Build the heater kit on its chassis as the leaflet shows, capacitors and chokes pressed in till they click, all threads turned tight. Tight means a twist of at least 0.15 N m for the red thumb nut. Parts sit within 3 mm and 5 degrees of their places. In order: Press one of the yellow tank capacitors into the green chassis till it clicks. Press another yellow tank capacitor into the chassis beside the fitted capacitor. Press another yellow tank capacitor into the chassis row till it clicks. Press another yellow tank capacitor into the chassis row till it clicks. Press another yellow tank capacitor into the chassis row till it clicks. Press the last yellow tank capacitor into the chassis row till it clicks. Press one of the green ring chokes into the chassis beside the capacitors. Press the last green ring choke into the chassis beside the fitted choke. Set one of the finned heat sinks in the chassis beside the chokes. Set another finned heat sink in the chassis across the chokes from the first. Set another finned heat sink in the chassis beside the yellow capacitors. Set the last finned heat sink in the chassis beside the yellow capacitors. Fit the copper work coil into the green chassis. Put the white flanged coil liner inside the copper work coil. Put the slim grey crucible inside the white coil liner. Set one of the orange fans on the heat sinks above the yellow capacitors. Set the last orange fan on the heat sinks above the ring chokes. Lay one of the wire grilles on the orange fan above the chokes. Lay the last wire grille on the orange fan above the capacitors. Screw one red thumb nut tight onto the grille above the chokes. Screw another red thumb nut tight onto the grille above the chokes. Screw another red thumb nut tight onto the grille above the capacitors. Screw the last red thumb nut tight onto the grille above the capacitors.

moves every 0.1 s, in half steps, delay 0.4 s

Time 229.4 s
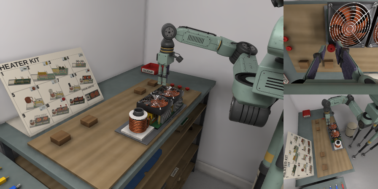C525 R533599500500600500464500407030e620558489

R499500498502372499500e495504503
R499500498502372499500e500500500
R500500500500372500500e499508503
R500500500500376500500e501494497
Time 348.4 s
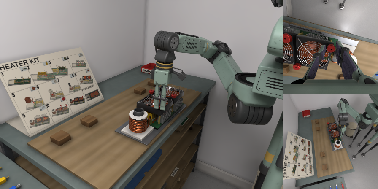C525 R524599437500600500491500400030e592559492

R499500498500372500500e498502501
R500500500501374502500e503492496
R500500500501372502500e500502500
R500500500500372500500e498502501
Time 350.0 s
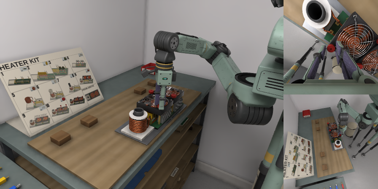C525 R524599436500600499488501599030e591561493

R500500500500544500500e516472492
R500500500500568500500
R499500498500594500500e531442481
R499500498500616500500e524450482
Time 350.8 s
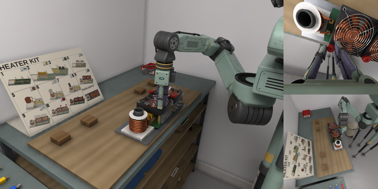C525 R524599436500600500542500591023e596550489

R498500501498628501500e498504501
R498500501498628501500e504496498
R498500501500626500500e502498499
R498500501500628500500e499504503
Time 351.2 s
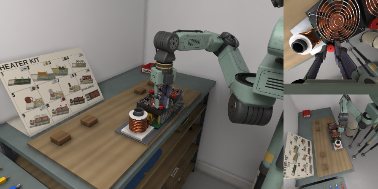C525 R524599436500600500597500524022e597549489

R499500503500626500500e501502502
R499500503500628500500e502498499
R501500502500628500500e504496498
R501500502500626500500e503500501
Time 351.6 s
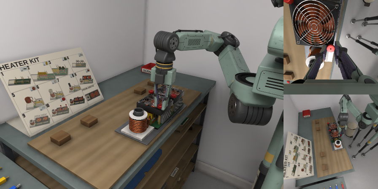C525 R524599436500600500579500439022e597549489

R501500502498628501500e501506502
R501498502498626501500e504502500
R501498502498624501500e504498498
R503498501500624500500e503500501
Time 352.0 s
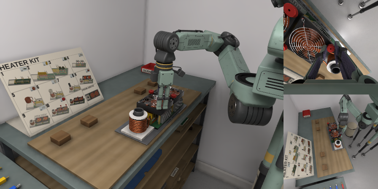C525 R524599436500600500501500400022e597548488

R503498501500626500500e499506503
R502498499498626501500e501506502
R502498499498628501500e510486493
R502498499500620500500e512474488
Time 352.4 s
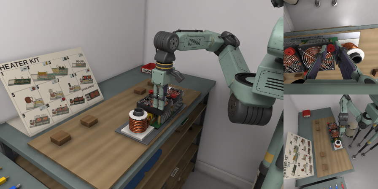C525 R524599436500600500423500436022e597548488

R502498499500578500500
hold
R502498499500506500500
hold
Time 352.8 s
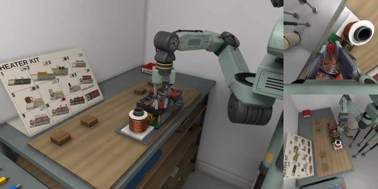C525 R524599436499600500402500519022e598546487

hold
R502498499500490500510
R502500499500480500508
R502500499500456500500
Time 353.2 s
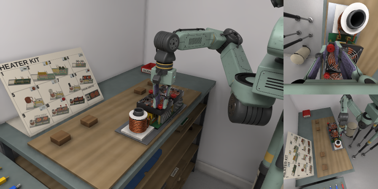C525 R524599436499600500410500543022e599545487

R500500500500432500500
R498500501500406500500
R499500503500388500500
R501500502500382500500e481536511
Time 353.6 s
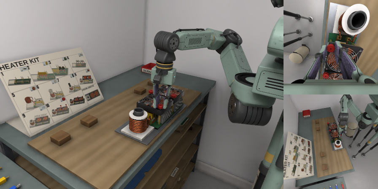C525 R524599436500600500406500534029e598547488

R500500500502380499500e495506503
R500500500503378501500e503490496
R498500501500378500500e498502501
R499500503500376500500e500500500
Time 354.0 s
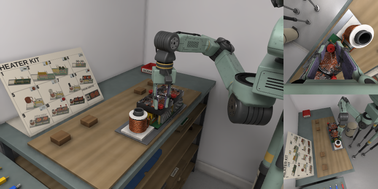C525 R524599437499600499406499467030e593559492

R500500500500376500500e499496498
R500500500501378502500e497502499
R499500498500378500500e496502500
R497500499500376500500e497498499
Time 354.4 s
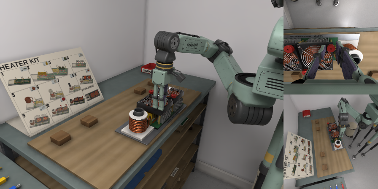C525 R524599437500600499464499407030e593558492

R498500501501378502500e497500499
R500500500501376502500e500500500
R502500499501376502500e501496497
R499500498502378499500e501490497
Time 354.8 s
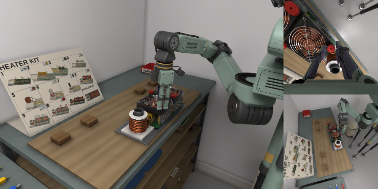C525 R524599437500600499548499412030e592558492

R499500498500376500500e497500499
R500500500500376500500e496506502
R500500500500376500500e501502502
R502500499501378502500e502498499
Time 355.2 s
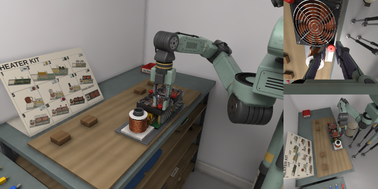C525 R524599436499600500598500479030e592558492

R502500499501376502500e498506501
R500500500500378500500e501502502
R500500500500378500500e504494498
R500500500500378500500e495510503
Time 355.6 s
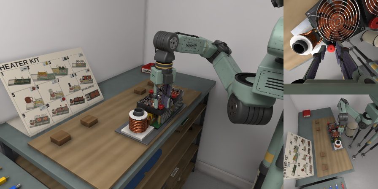C525 R524599436500600500579500562030e592558492

R502500499500388500500e480536510
R500502500500426500500
R500500500500468500500
hold
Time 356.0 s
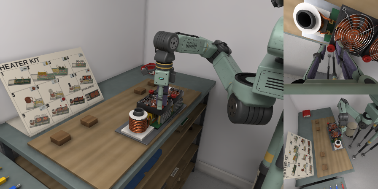C525 R524599436500600500505500600030e592559492

hold
R500502500500510500483
R500502500500520500500
R500500500500544500500e514472493
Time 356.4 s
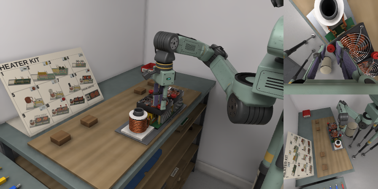C525 R524599436500600499461500592030e589564493

R500498500500568500500
R499498498500592500500e530442483
R499498498500612500500
R499498498500620500500e523452482
